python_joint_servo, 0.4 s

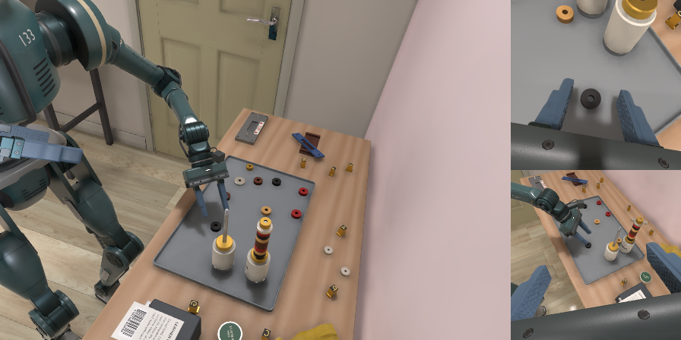R joints 58 46 -24 131 -86 79 -14, 378 -88 428, 31 77 -56, 94 -17 28, 110. L joints 8 49 -29 114 -139 49 8, 468 211 73, 59 -36 -72, -52 -86 1, 51. Torso joints 415. Base. Camera 804 -300 758, -31 69 -66, 86 49 10
right.servo_j([1.014, 0.810, -0.419, 2.289, -1.500, 1.380, -0.240])
right.gripper.move(0.110)
left.servo_j([0.138, 0.847, -0.506, 1.993, -2.426, 0.862, 0.132])
left.gripper.move(0.051)
torso.move(0.415)
base.move(0.000, 0.000, 0.000)

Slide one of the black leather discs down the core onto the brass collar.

left.servo_j([0.141, 0.835, -0.515, 1.975, -2.432, 0.855, 0.123])
